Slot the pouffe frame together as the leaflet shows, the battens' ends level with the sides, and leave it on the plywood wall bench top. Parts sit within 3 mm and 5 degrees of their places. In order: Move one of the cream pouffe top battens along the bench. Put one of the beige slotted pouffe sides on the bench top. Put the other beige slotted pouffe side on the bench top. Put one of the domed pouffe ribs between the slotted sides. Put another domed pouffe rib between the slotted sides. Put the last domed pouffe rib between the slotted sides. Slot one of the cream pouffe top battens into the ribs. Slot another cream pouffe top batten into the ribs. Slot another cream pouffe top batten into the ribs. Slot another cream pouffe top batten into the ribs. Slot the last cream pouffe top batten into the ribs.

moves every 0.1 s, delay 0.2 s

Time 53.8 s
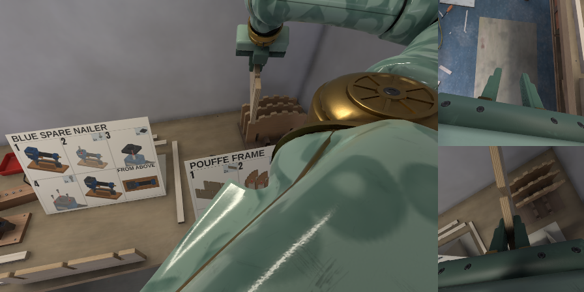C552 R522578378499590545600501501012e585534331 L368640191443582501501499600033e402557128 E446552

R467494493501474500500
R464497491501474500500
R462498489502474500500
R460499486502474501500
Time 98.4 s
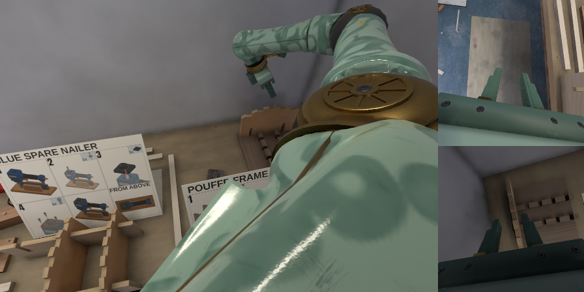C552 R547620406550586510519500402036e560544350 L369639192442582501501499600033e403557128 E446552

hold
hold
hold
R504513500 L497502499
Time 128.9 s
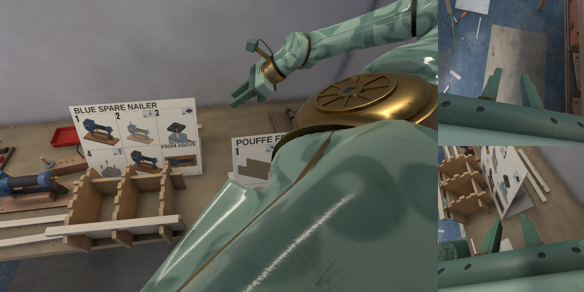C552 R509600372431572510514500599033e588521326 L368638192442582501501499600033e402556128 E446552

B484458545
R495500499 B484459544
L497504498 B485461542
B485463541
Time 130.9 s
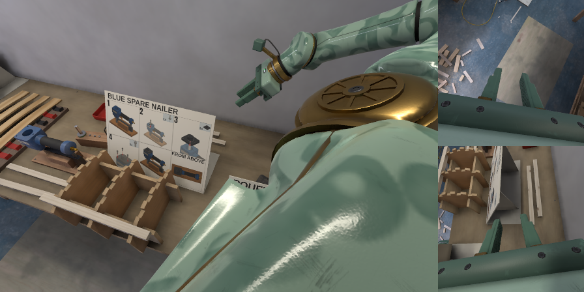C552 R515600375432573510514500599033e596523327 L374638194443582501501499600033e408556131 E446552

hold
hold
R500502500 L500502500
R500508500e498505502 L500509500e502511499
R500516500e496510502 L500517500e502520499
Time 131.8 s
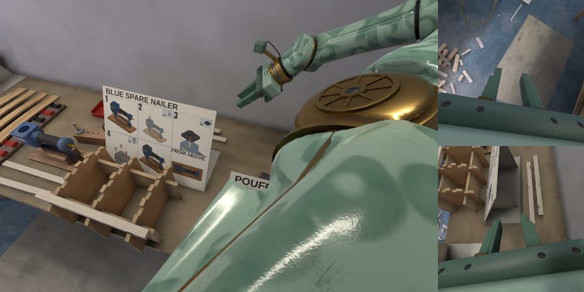C552 R516602375432573510514500599033e595521328 L375640193443582501500499600033e410559130 E446552

R500519500e498517500 L500519500e500520500
R500519499e498517500 L500519500e500520500
R500518499e498516500 L500519500e500520499
R500518500e498517500 L500519500e499520500
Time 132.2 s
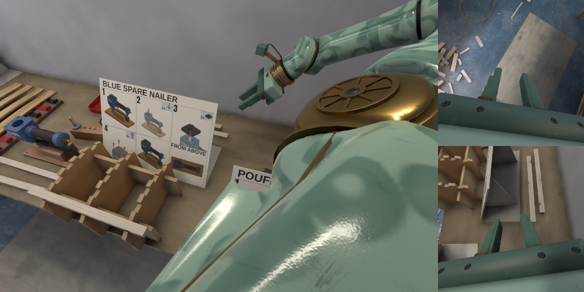C552 R517603374432573510514500599033e595520327 L377641193443582501500499600033e411559129 E446552

R500519500e498518500 L500519500e499520499
R500519500e498517499 L500518500e500520499
R501514500e498515498 L500514500e500517498
R501507500e499508497 L501507500e500510498
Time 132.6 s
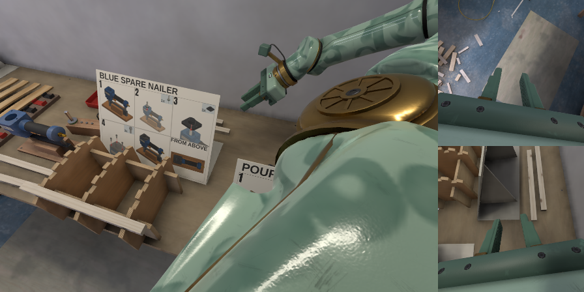C552 R518602373432573510514500599033e596519326 L378640191443582501500499600033e413559128 E446552

Le500504499
hold
hold
L500501500
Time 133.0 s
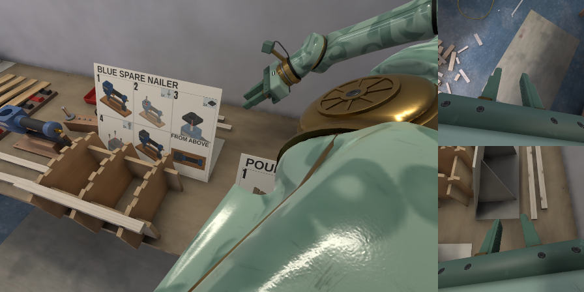C552 R520600372432573510514500599033e597517324 L379638191443582501500499600033e414558127 E446552

hold
R496506506500500502500
R491515514501500504500
R484525524501500504500
R479531532
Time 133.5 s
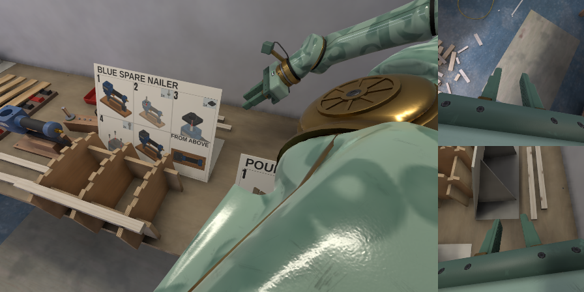C552 R518602374431571510514500599033e596522327 L379638191443582501500499600033e414558127 E446552

R474534534500500499500
R471536533500501496500
R470537528500501493500
R469537523500502491500
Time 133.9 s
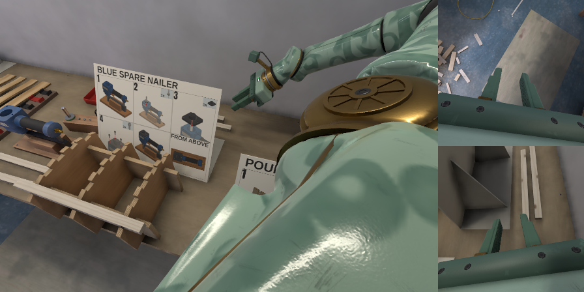C552 R509615387429570509513500599033e584534341 L379638191443582501500499600033e414558126 E446552

R472533516499503490500
R477526511499504490500
R484519506499505490500
R489515503499506491500
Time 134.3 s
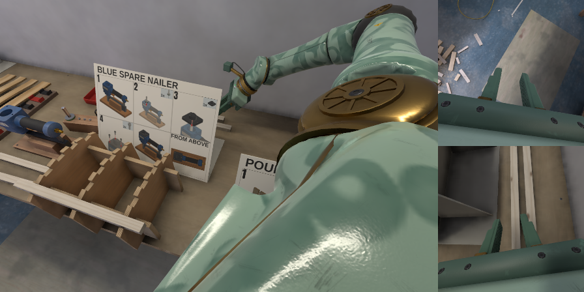C552 R496630395439578509515500599033e571545350 L379638191443582501500499600033e414558126 E446552

R492512501499507491500
R494511500499508491500
R496517499499507493500
R499526499499505496500
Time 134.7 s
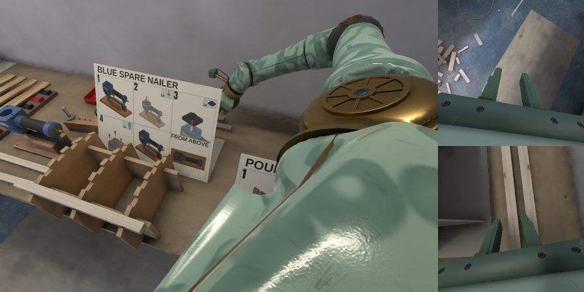C552 R491636396450586512524500597033e564548352 L379638191443582501500499600033e414558127 E446552

R500530500499503498500
R500526500
R501516500
hold
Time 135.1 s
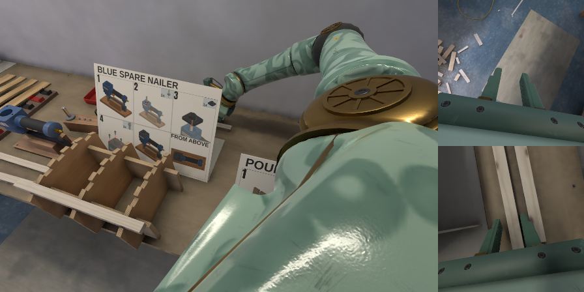C552 R491646396456589514530500595033e558553353 L379638191443582501500499600033e414558126 E446552

hold
hold
hold
hold
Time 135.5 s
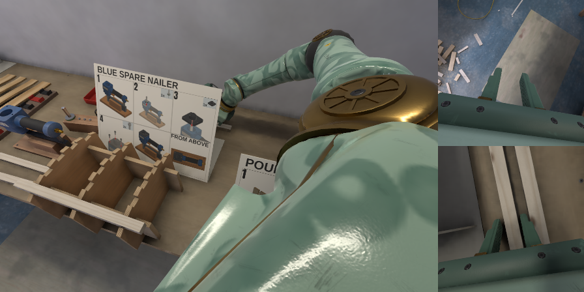C552 R491649396456588514530500595033e558554353 L379638191443582501500499600033e414558127 E446552

R500497500
R500495500
R500496500
R500498500
hold
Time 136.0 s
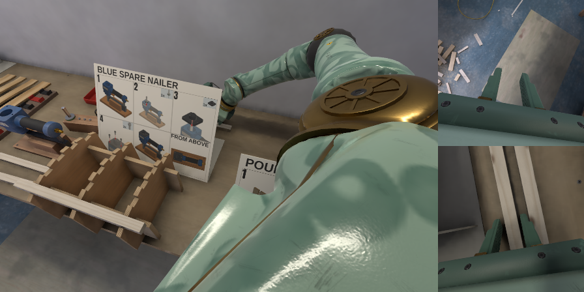C552 R491648396456588514530500595033e558553353 L379638191443582501500499600033e414558127 E446552

hold
R500499500500500500467
hold
hold
hold
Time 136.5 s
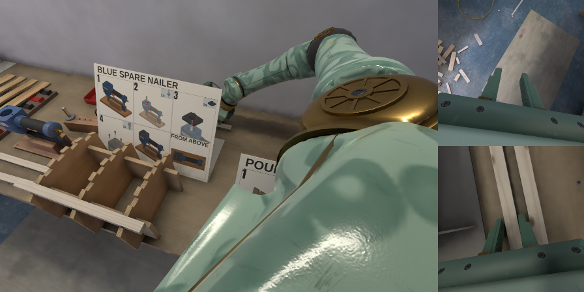C552 R491648397456588514530500595021e558553353 L379638191443582501500499600033e414558127 E446552

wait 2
R501488499
R500475500
R496466503
R490464506
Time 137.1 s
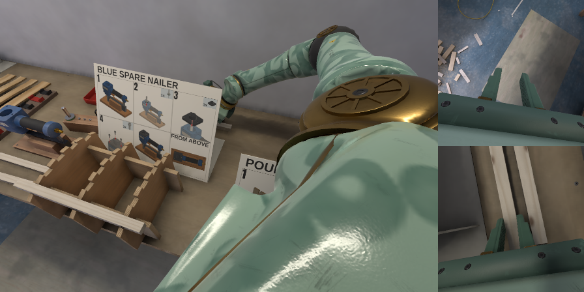C552 R491643396456589514530500595021e560551353 L379638191443582501500499600033e414558126 E446552

R482458512
R477453516
R473450517
R471448516e483488507
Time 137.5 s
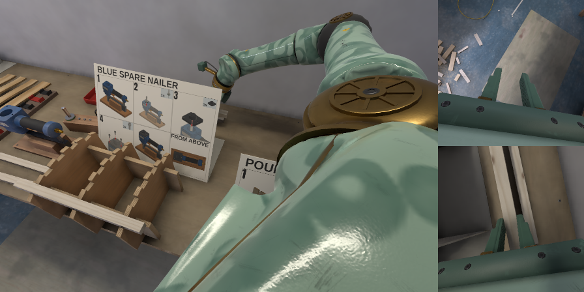C552 R484626401456589514530500595021e560546354 L379638191443582501500499600033e414558126 E446552

R471447511
R472445507
R474446499
R476446491500501500500
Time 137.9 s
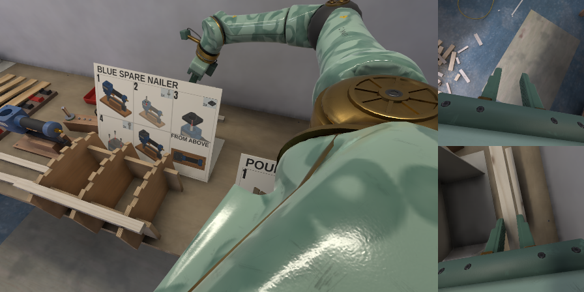C552 R473603406456589514530500595021e554541356 L379638191443582501500499600033e414558126 E446552

R479447481
R482449472
R485454463500500501500
R487462457
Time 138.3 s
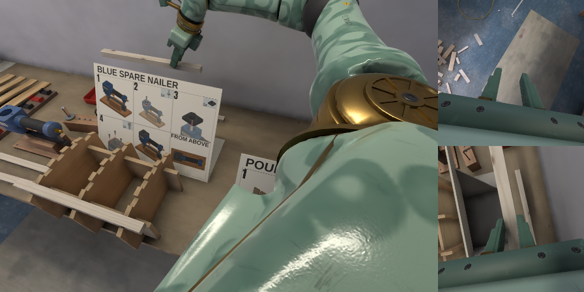C552 R464581399456589514531500595021e551535357 L379638191443582501500499600033e414558126 E446552

R489477450500500500500
R490493445500500500500
R492513445
R493528448e502505500
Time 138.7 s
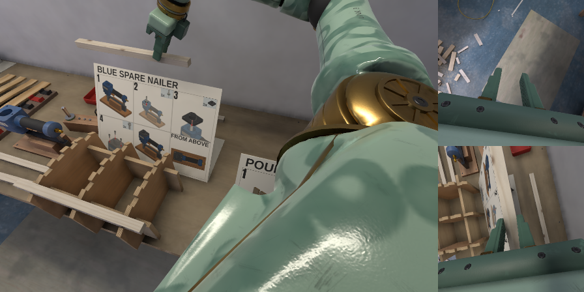C552 R459571379456588516532499595021e553532356 L379638191443582501500499600033e414558127 E446552

R493537451e497506501
R494541452e494508502
R494542454
R494542456
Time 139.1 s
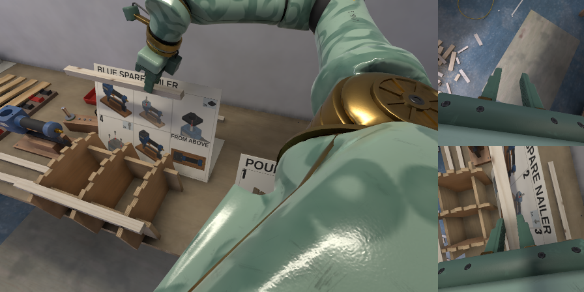C552 R456585358456588515532499595021e551535357 L379638191443582501500499600033e414558127 E446552

R494541458
R495538462
R497531471
R498522480
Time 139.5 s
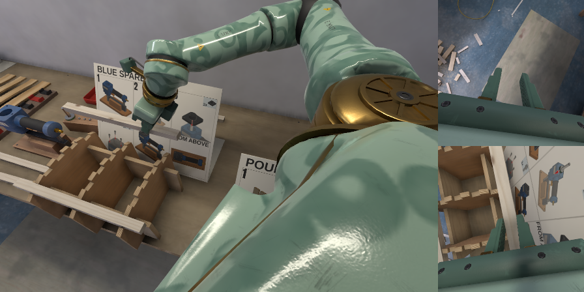C552 R453602340456589515532500595021e543541358 L379638191443582501500499600033e414558126 E446552

R499511490
R500503497
hold
hold
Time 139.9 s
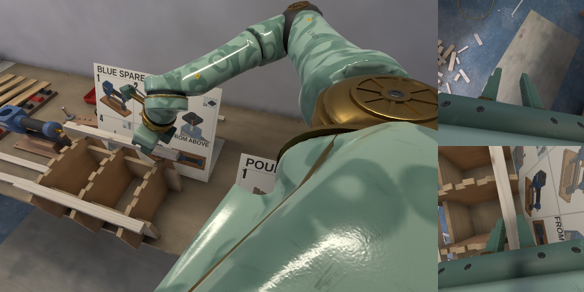C552 R452608335456589514531500595021e540544358 L379638191443582501500499600033e414558126 E446552

R500505500
R499511500
R500512500
R500510500
R500508500
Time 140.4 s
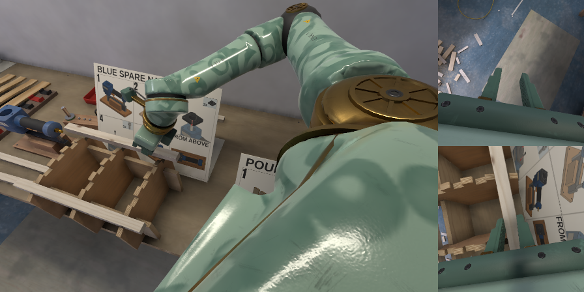C552 R452611335456589514531500595021e539546358 L379638191443582501500499600033e414558126 E446552

R500507500
R501507500
R501506500
R500504499
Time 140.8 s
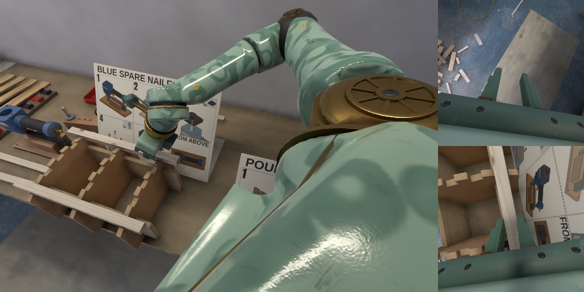C552 R452615335456589514531500595021e539547358 L379638191443582501500499600033e414558126 E446552

R500502499499500500500
hold
hold
R500500500500500500500
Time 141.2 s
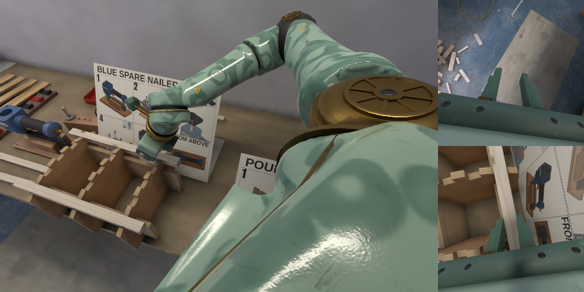C552 R452616335455588514531501595021e539548358 L379638191443582501500499600033e414558127 E446552

hold
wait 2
R500500500500500500515
R500500500500500500512
hold
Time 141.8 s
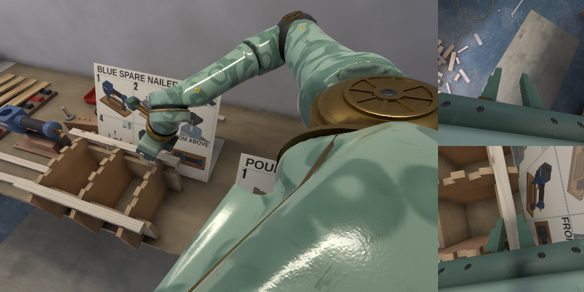C552 R452616335456588514531501595037e539548358 L379638191443582501500499600033e414558126 E446552

hold
R500498500
R501487499
R501473500
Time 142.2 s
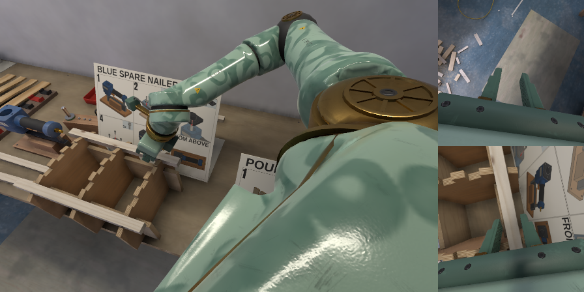C552 R452616335456588514531501595033e539548358 L379638191443582501500499600033e414558126 E446552

R505459505
R510451513
R517450524500500501500
R522454533
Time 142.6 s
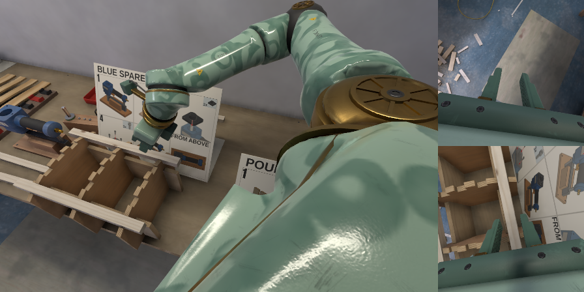C552 R454600338455588514531501595033e544542358 L379638191443582501500499600033e414558127 E446552

R527459540500500501500
R529464542501500501500
R532469545
R533474546
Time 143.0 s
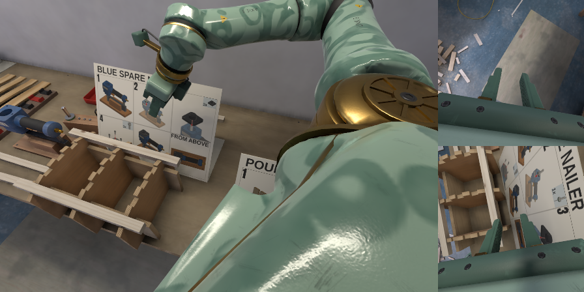C552 R464583353453587515531500595033e561536354 L379638191443582501500499600033e414558126 E446552

R535480549500500500500
R536488549
R537501548
R537515545
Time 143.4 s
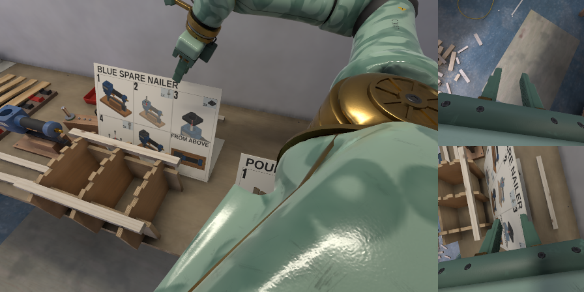C552 R479574373453587515531500595033e574536348 L379638191443582501500499600033e414558126 E446552

R538529538500500499500
R538538530500500498500
R538544524500499497500e512506491 Le500500500
R537546520500499497500
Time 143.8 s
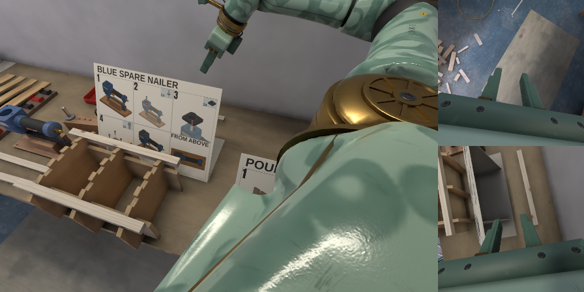C552 R494585389454588515531500595033e581536344 L379638191443582501500499600033e414558126 E446552

R535545517499500497500
R534545514499500497500
R527536511500500498500
R520527508500500498500
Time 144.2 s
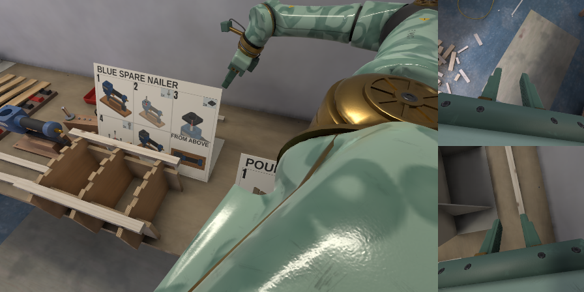C552 R509604397458590513530500595033e583538342 L379638191443582501500499600033e414558126 E446552

R510515504
hold
R500500500
hold
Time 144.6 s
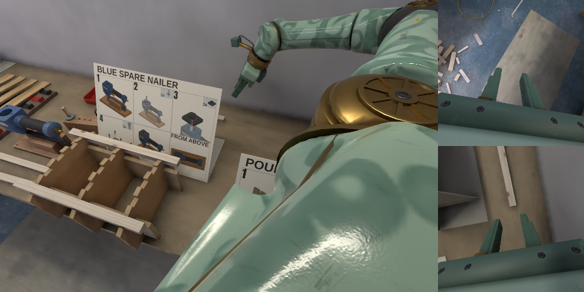C552 R514612399459590513530500595033e583539342 L379638191443582501500499600033e414558126 E446552

R500500500
R491507502
R480516506
R470525509
R465530511
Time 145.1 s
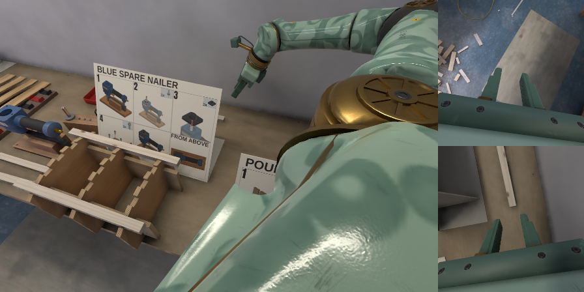C552 R512614400459590513530500595033e579539345 L379638191443582501500499600033e413558127 E446552

R462532512501500500500
R461532512
R462533512
R464534511e453519510
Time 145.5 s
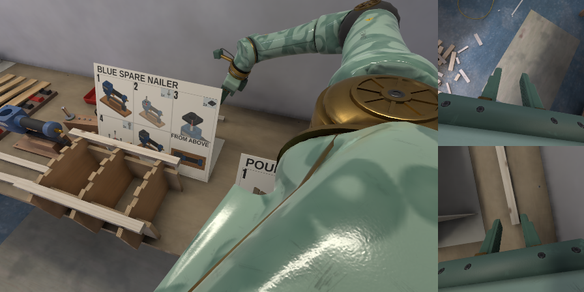C552 R497627405459590513530500596033e562543354 L379638191443582501500499600033e414558126 E446552

R475534508501500501500e460519506
R488532504e474520501
R498527502
R501521500
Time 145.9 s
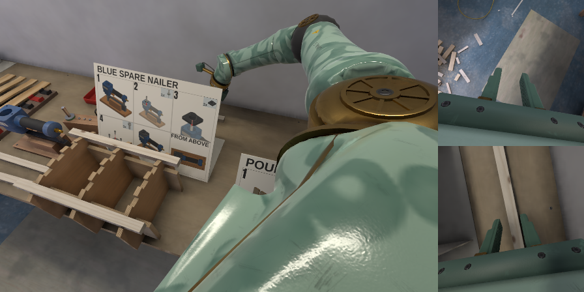C552 R485641409459590513529500596033e545552356 L379638191443582501500499600033e414558126 E446552

R501512500
hold
hold
hold
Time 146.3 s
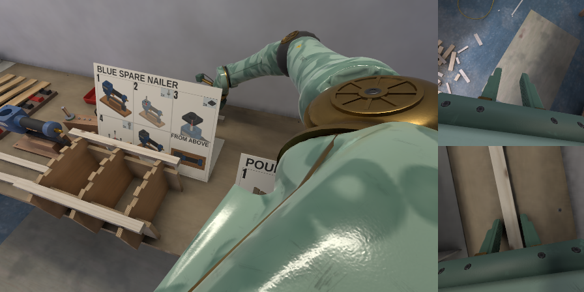C552 R485649409459590513530500596033e543556356 L379638191443582501500499600033e414558126 E446552

R500500500500500500467
hold
hold
hold
hold
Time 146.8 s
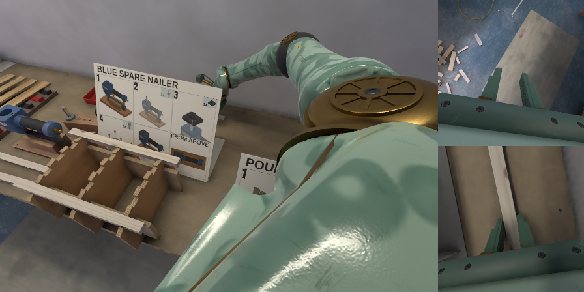C552 R484649409458590513530500596021e543556356 L379638191443582501500499600033e414558126 E446552

hold
R500487500
R500474500
R498465499
R496460499500500500500
R492452498
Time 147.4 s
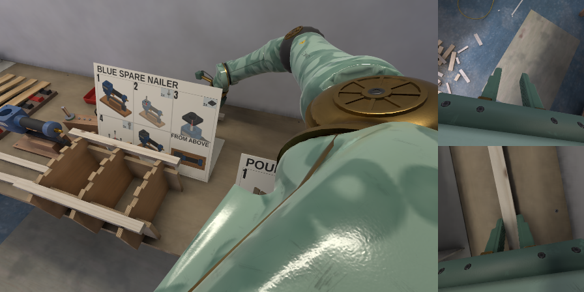C552 R484642409459590513530499595021e546550357 L379638191443582501500499600033e414558126 E446552

R489445497
R486442495
R485440493
R484441491
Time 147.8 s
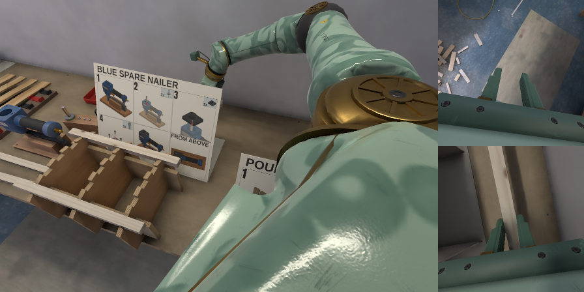C552 R481621408459590514530499596021e552540357 L379638191443582501500499600033e414558126 E446552

R483442489499501500500
R482442484e502482499
R482443479e502482499
R482447472e502484498
